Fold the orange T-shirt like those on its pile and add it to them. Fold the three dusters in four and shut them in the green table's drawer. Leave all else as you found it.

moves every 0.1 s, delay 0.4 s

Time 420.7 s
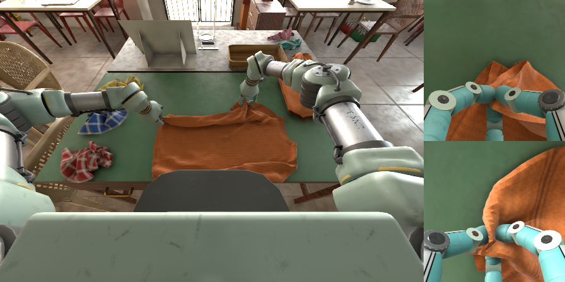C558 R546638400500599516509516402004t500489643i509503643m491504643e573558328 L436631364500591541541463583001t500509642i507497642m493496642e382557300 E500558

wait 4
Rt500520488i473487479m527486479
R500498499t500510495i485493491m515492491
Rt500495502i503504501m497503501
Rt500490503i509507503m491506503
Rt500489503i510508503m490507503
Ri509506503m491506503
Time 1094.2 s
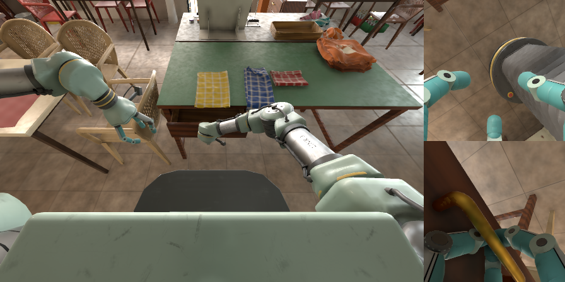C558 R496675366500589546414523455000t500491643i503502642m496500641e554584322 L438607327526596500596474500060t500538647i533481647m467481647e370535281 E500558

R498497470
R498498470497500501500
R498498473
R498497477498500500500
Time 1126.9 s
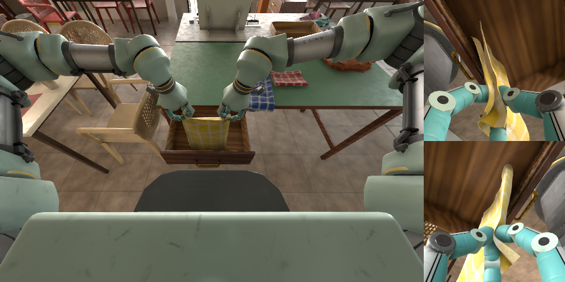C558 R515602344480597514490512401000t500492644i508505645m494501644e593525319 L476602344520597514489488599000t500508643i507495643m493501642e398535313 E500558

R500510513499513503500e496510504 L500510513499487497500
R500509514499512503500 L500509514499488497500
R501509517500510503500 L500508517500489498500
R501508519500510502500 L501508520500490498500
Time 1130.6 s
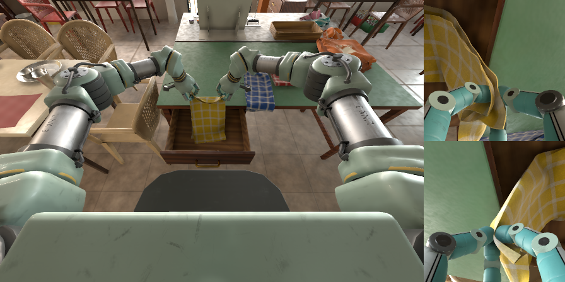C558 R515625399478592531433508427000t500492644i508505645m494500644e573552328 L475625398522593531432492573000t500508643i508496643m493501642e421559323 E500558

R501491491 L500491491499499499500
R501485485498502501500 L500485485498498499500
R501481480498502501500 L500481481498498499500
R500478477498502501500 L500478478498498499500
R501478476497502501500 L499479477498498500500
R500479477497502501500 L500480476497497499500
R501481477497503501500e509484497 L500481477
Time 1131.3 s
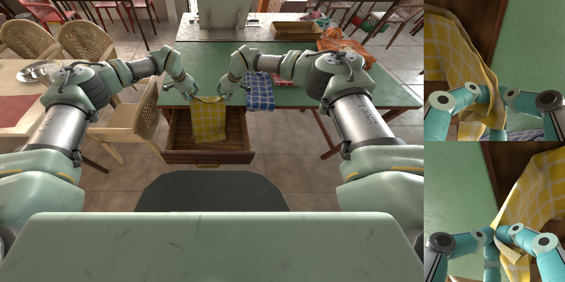C558 R515624397478593530432507427000t500492644i508505645m494500644e574550327 L475624396522593530431493572000t500508643i508496643m493501642e419557323 E500558

R500483477 L500483477497497499500
R500484477497502500500 L499483477497498500500e491486497
R501485477497502500500 L500485477497498500500
R501486477497502500500 L500486477497498500500
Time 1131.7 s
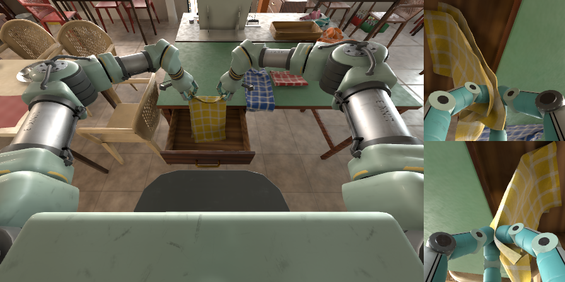C558 R515617390477593528430504429000t500492644i508505645m494500644e579545326 L475617390522593529429495570000t500508643i508496643m493501642e414553322 E500558

R501487476497502500500 L500487477497498500500
R501487476498502500500 L500487476497498500500
R500487477498502500500 L499487476497498500500
R500489477497502500500 L499488476
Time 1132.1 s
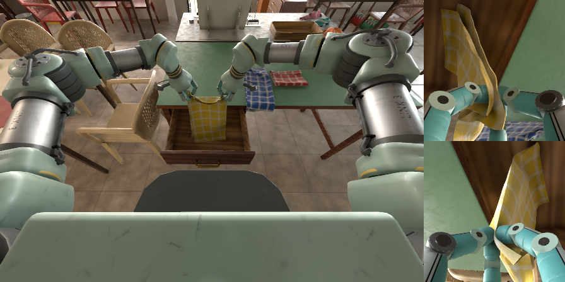C558 R515612383478594526428502430000t500492644i508505645m494500644e583539325 L475612383522594526427497569000t500508643i508496643m493501642e410548320 E500558

R500489477497502500500 L500489477498498500500
R500490478497502501500 L500490478497498499500
R500492479497502500500 L500491479497498499500
R501493480497502500500 L500493480497498500500
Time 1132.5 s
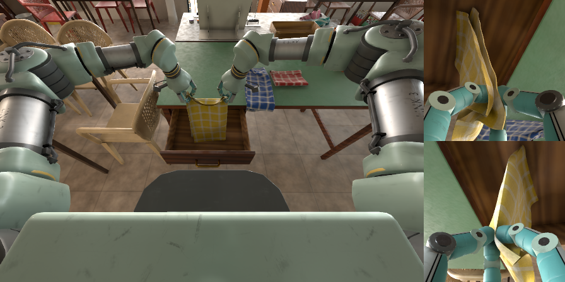C558 R516608375478595524427500432000t500492644i508505645m494500644e586535324 L475608375521595524426500567000t500508643i508496643m493501642e407545318 E500558

R500493481 L500494481
R501494481498501500500 L500495482498499500500
R500495482 L500495482498499500500
R500496482499501501500 L500495483
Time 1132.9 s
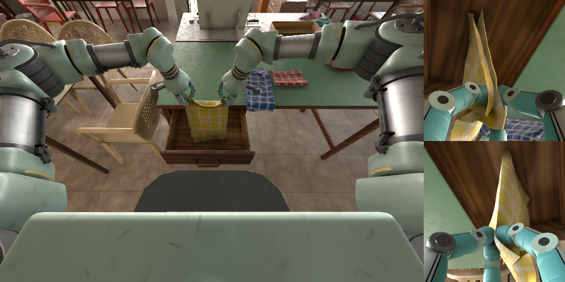C558 R516605369478595521425498434000t500492644i508505645m494500644e589533322 L475605368521595522424502565000t500508643i508496643m493501642e404543317 E500558

R500496483499501501500 L500495483499499500500
R500496484 L500496484499499500500
R500496484499501500500 L500496484
R500496485499501500500 L500496485499499500500
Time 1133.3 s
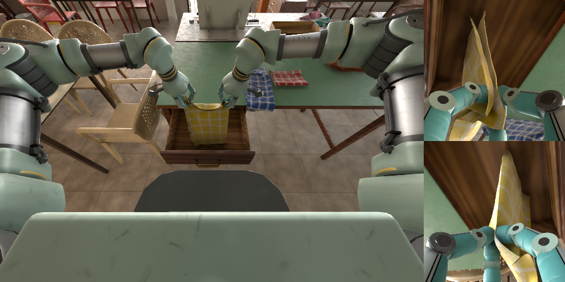C558 R516604363479596520424497435000t500492644i508505645m494500644e590531321 L475604363521596520423503564000t500508643i508496643m493501642e402542315 E500558

R500496486499501500500 L500497485499499500500
R500497487499501500500 L500497487
R500498489499501500500 L501498489499499499500
R501498491499501500500 L501498491
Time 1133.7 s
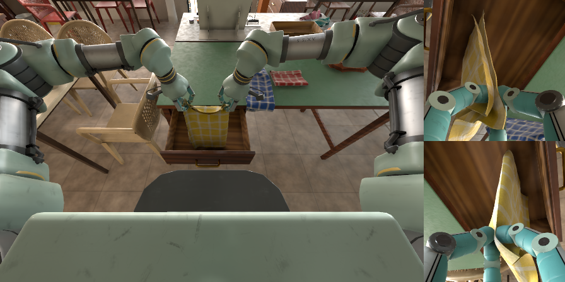C558 R516603358478596519423495436000t500492644i508505645m494500644e592531320 L475603358521596519423504563000t500508643i508496643m493501642e400541314 E500558

R501499494
hold
R500499498
hold
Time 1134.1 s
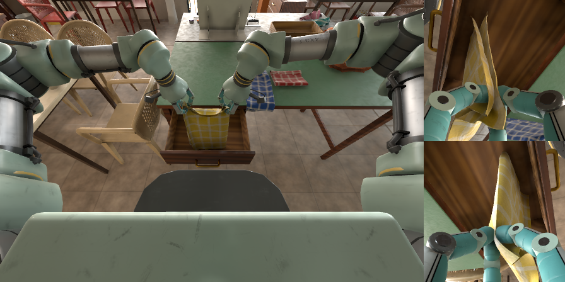C558 R516602354479596518423495437000t500492644i508505645m494500644e593530320 L475602354521596519422505562000t500508643i508496643m493501642e399541314 E500558

hold
hold
hold
hold
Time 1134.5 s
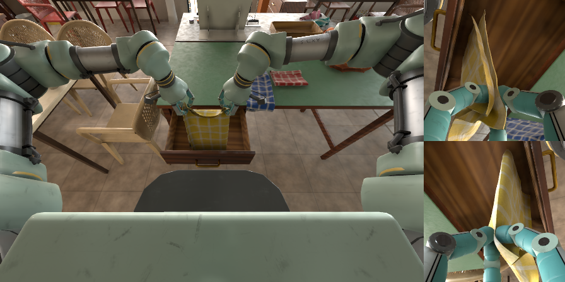C558 R516602353479596518422494437000t500492644i508505645m494500644e594530320 L475602352521596518422506562000t500508643i508496643m493501642e398541313 E500558

hold
hold
hold
hold
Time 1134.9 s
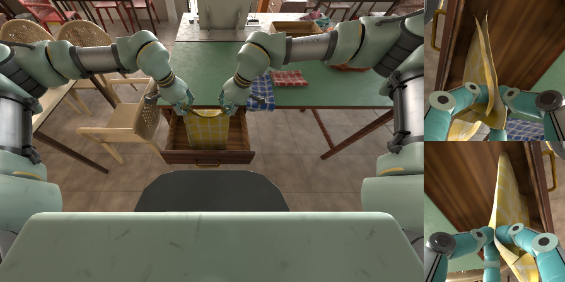C558 R516602353479596518422494437000t500492644i508505645m494500644e593530320 L475602352521596518422506562000t500508643i508496643m493501642e398541313 E500558

hold
hold
hold
hold
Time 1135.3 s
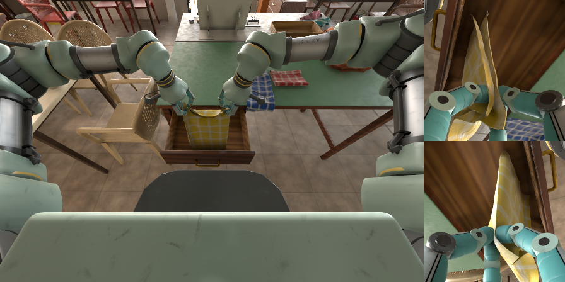C558 R516602353479596518422494437000t500492644i508505645m494500644e593530320 L475602352521596518422506562000t500508643i508496643m493501642e398541313 E500558

hold
hold
hold
hold
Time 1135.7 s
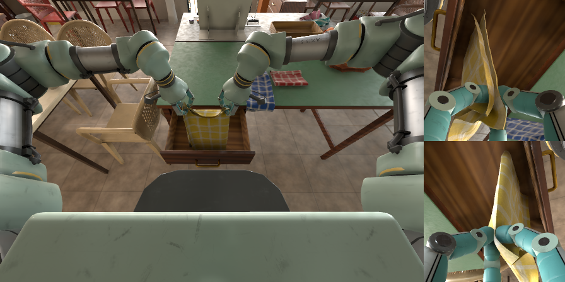C558 R516602353479596518422494437000t500492644i508505645m494500644e593530320 L475602352521596518422506562000t500508643i508496643m493501642e398541313 E500558

hold
hold
hold
hold
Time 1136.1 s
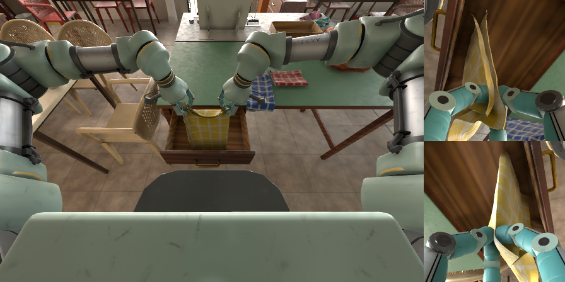C558 R516602353479596518422494437000t500492644i508505645m494500644e593530320 L475602352521596518422506562000t500508643i508496643m493501642e398541313 E500558

R500501500 L500501500
R500504501501499500500 L500504501501501501500
R501508504501497500500 L500508504501502501500
R501511506502496500500e497506503 L500511506502504501500
R501512508502496500500 L500512508502504500500
R500512509503496500500 L500513509503505500500
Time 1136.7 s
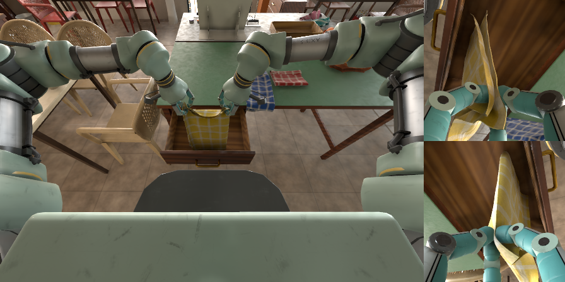C558 R516602353479596518422494437000t500492644i508505645m494500644e593530320 L475602353521596518422506562000t500508643i508496643m493501642e398541313 E500558

R500513511503496499500 L500513511
R500512512 L500512513502503501500
R500512515502498499500 L500511515502502501500
R501511516502498500500 L501511516502502501500
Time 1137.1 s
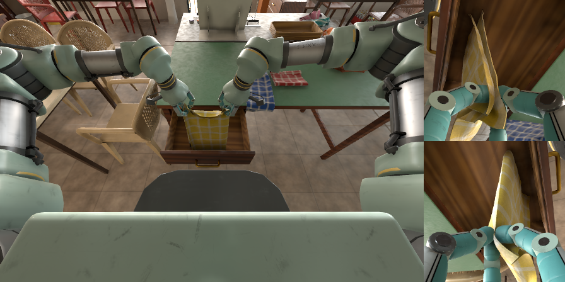C558 R516606355478596518425495435000t500492644i508505645m494500644e593532320 L475606355521596519424504565000t500508643i508496643m493501642e399544314 E500558

R501511518502498500500 L500511517503502500500
R501511519503498500500 L500511519503502500500
R500511519 L500511520
R500511520503498499500 L500511520502502501500
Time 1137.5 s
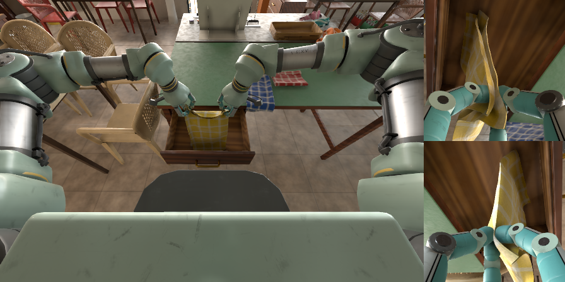C558 R516611359478596520427498432000t500492644i508505645m494500644e592535322 L475610359522596520426502567000t500508643i508496643m493501642e400546315 E500558

R500511520 L501511520502502501500
R501511520502498499500 L500511520502502501500
R501512519502498500500 L500512519502502500500
R500512519503498500500 L500512518503502500500
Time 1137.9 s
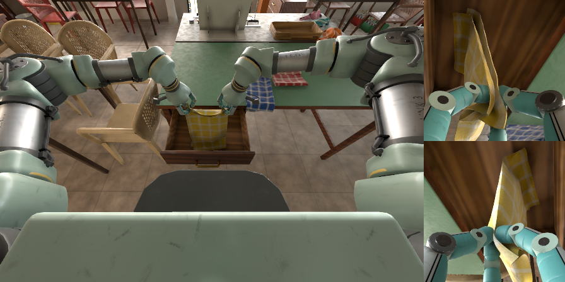C558 R516615365478595522428499430000t500492644i508505645m494500644e590538323 L475615365522595522428500569000t500508643i508496643m493501642e402549316 E500558

R500512518 L500512518
R500513517502499500500 L500512518503501500500
R500513517502499500500 L501513518
R500514517503499500500 L501514517502501500500
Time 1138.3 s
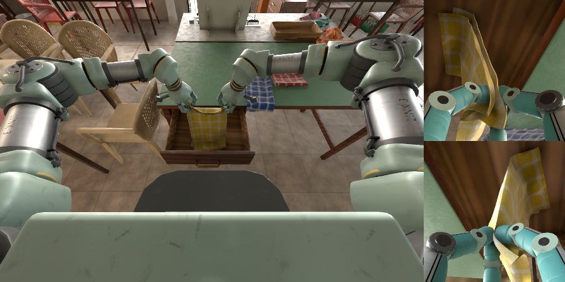C558 R516619372478595523430501428000t500492644i508505645m494500644e587542324 L475619372521595523429499571000t500508643i508496643m493501642e405552318 E500558

R501514517 L500514517503501500500
R501514517503499500500 L500514516
R500514515 L500514516503501501500
R500514515502499499500 L500514515
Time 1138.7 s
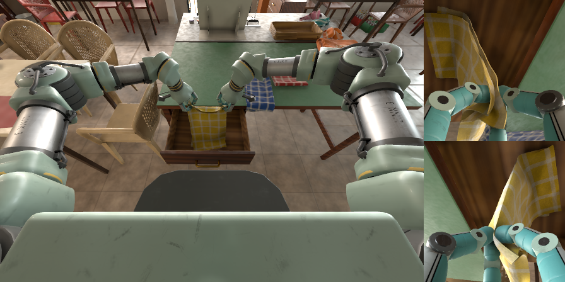C558 R516623379478594525431503427000t500492644i508505645m494500644e584546325 L475623379522594525430497572000t500508643i508496643m493501642e408555319 E500558

R500514514503499500500 L500514514502501500500
R500514514 L500514513503500500500
R500514513503500500500 L500514513
R501514512 L501514512503500500500
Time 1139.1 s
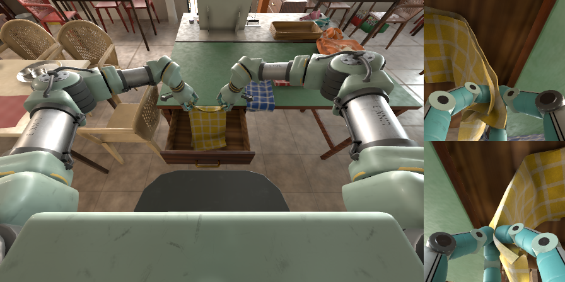C558 R516628385477594527432505427000t500492644i508505645m494500644e581550326 L475628385522594527431495572000t500508643i508496643m493501642e412559320 E500558

R501514512503500500500 L500514512503500500500
R501515511 L500514512
R500515510503500501500 L500515511503500500500
R500514510 L501514510
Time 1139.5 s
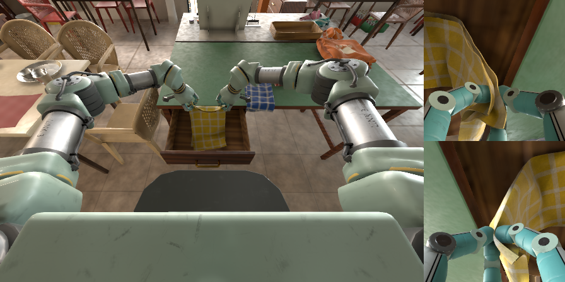C558 R516634390477593529433507426000t500492644i508505645m494500644e578555327 L475634389522593530432493573000t500508643i508496643m493501642e415563321 E500558

R500512508503501500500 L500512508502500499500
R500509506 L500509505502500499500
L500505502
hold
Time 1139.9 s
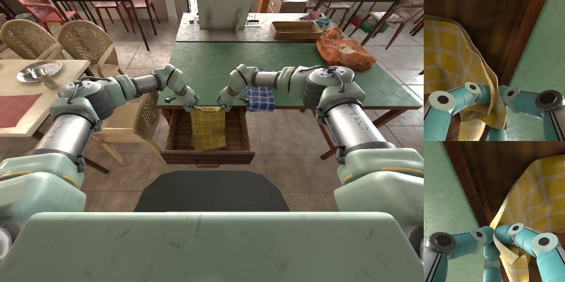C558 R516639394477592531433508426000t500492644i508505645m494500644e575559327 L475639394522592532432491573000t500508643i508496643m493501642e419567321 E500558

hold
hold
hold
hold
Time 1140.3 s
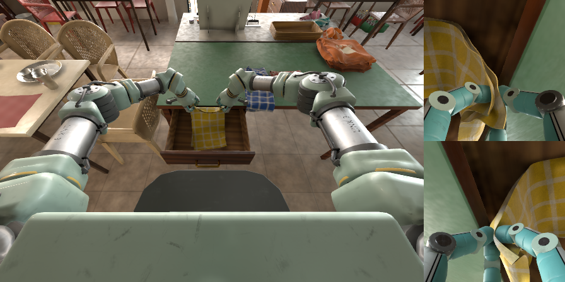C558 R515643397477591534432510427000t500492644i508505645m494500644e572563327 L475643397523591534432490572000t500508643i508496643m493501642e421570321 E500558

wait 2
R500501498 L500500498
R500503498 L500503497500500501500
R500506496499500500500 L500506495499500501500
R500508495 L500508492
R500509493 L500509490
R500509491499500499500 L500509488499500501500
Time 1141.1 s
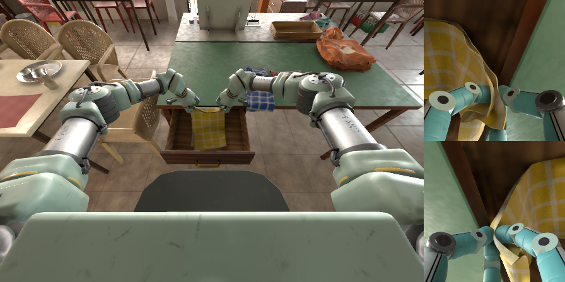C558 R516643397477591534432510427000t500492644i508505645m494500644e572563327 L475643397523591534432490572000t500508643i508496643m493501642e421570321 E500558

R500507489499499499500 L500507486
R501506486498499498500 L500506483498500501500
R501505482 L500505479498500501500
R500504479 L500505477
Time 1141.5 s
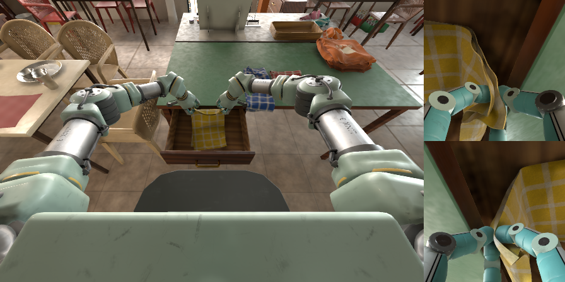C558 R515646396477592533432509427000t500492644i508505645m494500644e572565326 L475646395522592533432490572000t500508643i508496643m493501642e421571321 E500558

R500504476499500499500 L500504475499501502500e492498498
R500504475498499499500 L501504474499501502500
R500504474498499498500e506496499 L501504474498501502500
R500505474e506497499 L500504475
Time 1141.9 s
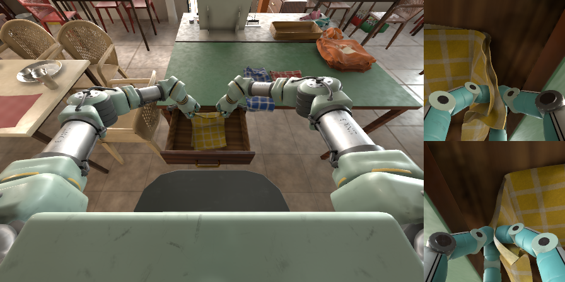C558 R516649391479593531433509426000t500492644i508505645m494500644e573566326 L475649389521593531432491573000t500508643i508496643m493501642e419572320 E500558

R499506476499499499500 L500506476498501501500
R500507478498499499500 L500507478
R500508480 L500509479498501501500
R500510480 L501510480
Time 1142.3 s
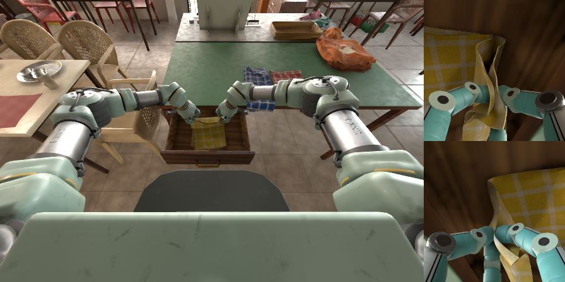C558 R516651384480593529434509426000t500492644i508505645m494500644e576565326 L475651382520593530433491573000t500508643i508496643m493501642e415571319 E500558

R500513481499500499500 L501512481499501502500
R500514481499500498500 L501514481
R500515482499499498500 L500515482
R499515483 L500515484499500501500
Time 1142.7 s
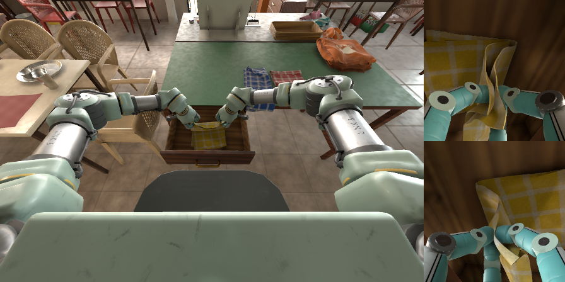C558 R516653377480594528434508425000t500492644i508505645m494500644e578564325 L475653375519594528433491574000t500508643i508496643m493501642e412572317 E500558

R500515485499499499500 L500515485499500501500
R500515486 L500515486
R500515488499500499500 L501514487499501501500
R500514488 L500514489
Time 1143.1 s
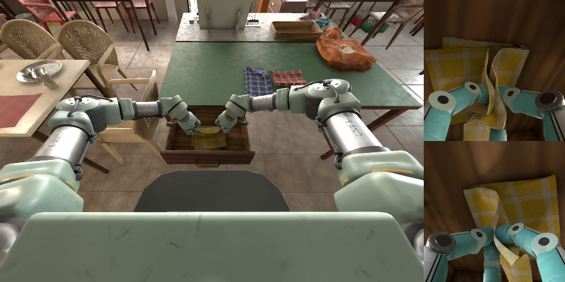C558 R515659371482595527435509425000t500492644i508505645m494500644e579567325 L475659369518595527434491575000t500508643i508496643m493501642e411576316 E500558

R500514489 L500514489
R500514490 L500514490500500501500
R500514491500500499500 L500514491
R500514492 L500515491
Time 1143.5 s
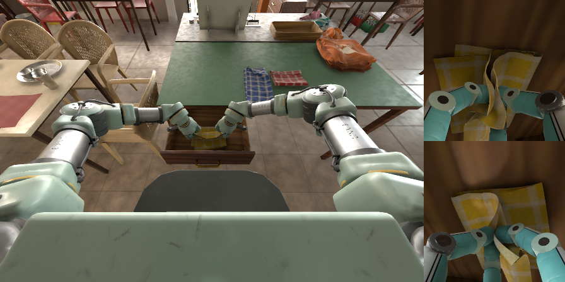C558 R515664367483595526435509424000t500492644i508505645m494500644e579570324 L475663365517595526434491575000t500508643i508496643m493501642e411578315 E500558

R500515492e493509499 L500515492
R500514493 L500514493499500501500
R500512494 L501512494
R500509495499500500500 L501509496
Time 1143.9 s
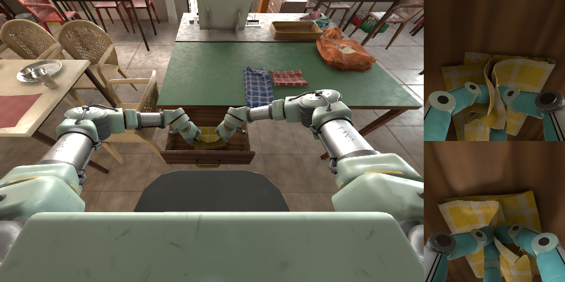C558 R515669365483595525435509424000t500492644i508505645m494500644e578573323 L475669362516595526435491575000t500508643i507496643m493501642e411581314 E500558

R500505497
hold
hold
hold
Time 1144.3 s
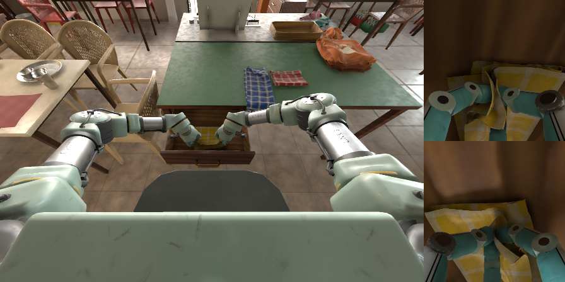C558 R516673363484595525435509424000t500492644i508505645m494500644e577576323 L475673360515596525435491575000t500508643i508496643m493501642e412584313 E500558

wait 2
R501499499500500499500t500525482m531485472 Lm529511476
R501499499499499499500t500519488i474484479m524489481 L500499499499500500500t500479485i471517475m528510477
Rt500505497i490494494m508499495 L500499499499501501500t500481488i474515479m525509481
R500498499499499499500t500495502i503501501m495506502 Lt500486492i480512486m519506488
R500498498499499499500t500491502i506503502m492508503 L500498498499501501500t500489494i483510489m515505491
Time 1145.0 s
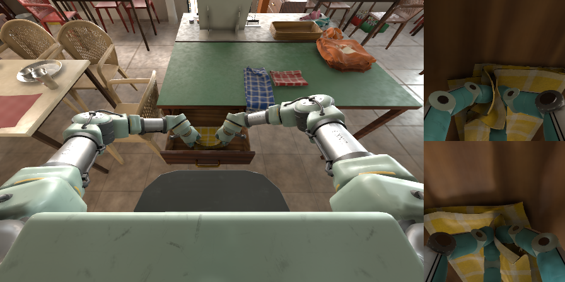C558 R515675362484596524435508424000t500492644i508505645m494500644e576577323 L475675360515596525435491575000t500508643i508496643m493501642e413585313 E500558

R500498498498499499500t500490502i508504501m491510503 L500498498498501501500t500493496i488507493m510502494
Ri506503501m493506502 L500498498t500503500i500500499m499496500
R500499497498499500500t500496500i504502500 L500498498498502501500t500509503i508496503m491491504
R500499497498498500500t500497500i504502500m497501500 L500499497t500510503i509495503m491491504
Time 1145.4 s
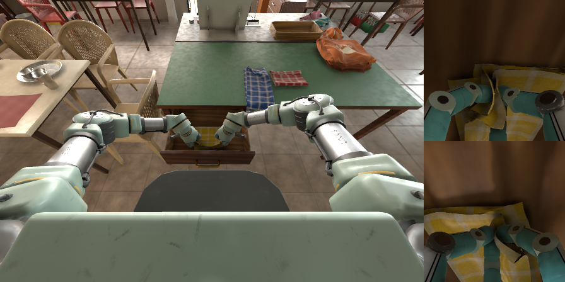C558 R515675362485596523436508423003t500490645i509506646m492502644e576577323 L475675360515596524435491576001t500509644i508496643m493501642e413585313 E500558

R500499496498498499500t500497500m497501500 L500498497498502501500t500511502i512494503m490489504
R500498496497498499500 L500499496497502501500t500505500i506497501m495494501
R500499494496497499500 L500499495495502501500t500503500e507495505
R500500492494497499500t500499500 L500500493494503501500
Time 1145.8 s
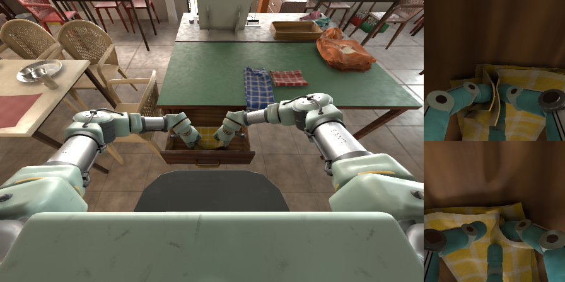C558 R516675362485597521437507423021t500481647i516509647m484510647e575576323 L475675359514597521437493577010t500514645i511494645m488496644e414585313 E500558

R500501490494497499500 L501500491494503501500
R500500488494497499500 L501500490494503501500
R500499487495497499500 L500500489495502501500
R500499487i501501500 L500499489496502501500i501499500m499500500
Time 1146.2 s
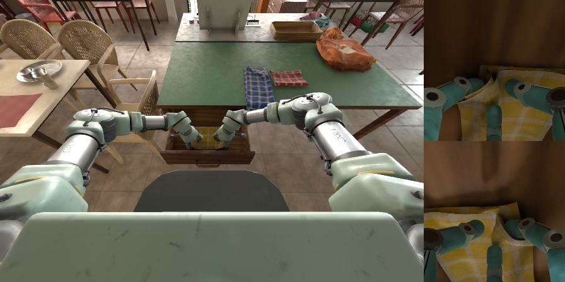C558 R515675361486597517439505421026t500479647i518510647m482511647e575576323 L475675358514598517438495579027t500522646i518490647m482489646e415584314 E500558

R500498489497498500500 L500499491497502500500
R501497492 L500497494
R501493496 L500492497
R501487498500500500500t500499500m499500500 L500486499501500500500t500501500
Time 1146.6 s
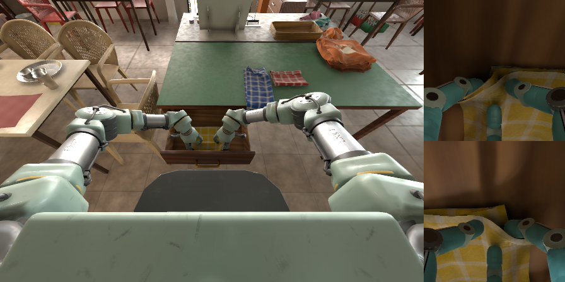C558 R515675357486599510442500418027t500478647i518511647m481511647e574576324 L475675355513599511441499581027t500522647i518490647m482489646e416583315 E500558

R501480500501500500500 L500479501
R501474501t500499500i501500500m498501500 L500475501t500501500i501499500m499499500
R501471501502500501500t500499500 L500471502501500499500
R501469502502500501500t500498500i502501500m498501500 L499469503502500499500t500502500i502499500m498499500
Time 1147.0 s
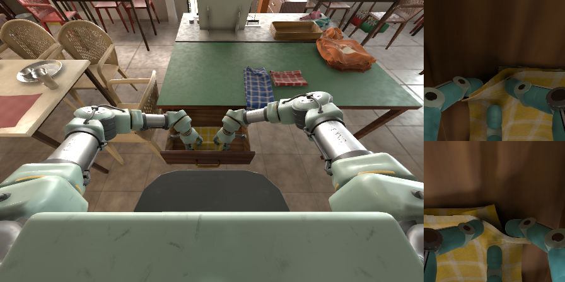C558 R516675355486599508443499418028t500478647i519511647m481511647e575575324 L475674354514599508442501582028t500522647i519489647m481489646e415582315 E500558

R501468502503500501500 L499468504503500499500
R501467504503500502500t500497500i503502500m497502500 L499467506503500498500t500503500i503499500m497499500
R502466505503500502500 L499466507503500498500i502499500
R503464508503500502500t500497500i503502500m497502500e510475501 L498464509503500498500t500503500i503498500m497498500
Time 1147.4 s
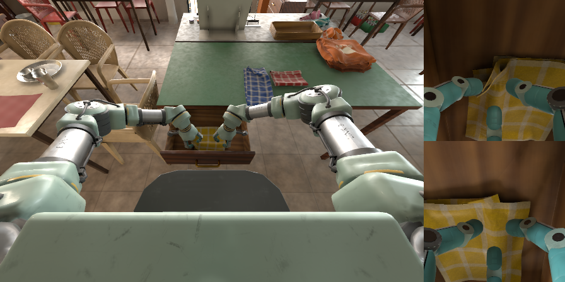C558 R516667356486599509443500418030t500477647i520511647m480512647e577570324 L475667354514599510442500581030t500523647i520488647m480488646e413578316 E500558

R503462509503500502500 L498462510504500498500
R503460511504501502500t500497500i503502500m498501500 L498460512504500498500t500503500i503498500m497498500
R503458512504501502500i502501500 L497458513504500498500e495475503
R502457513504500502500t500497500i502501500m498501500 L498457514503500498500t500503500i502499500m498499500
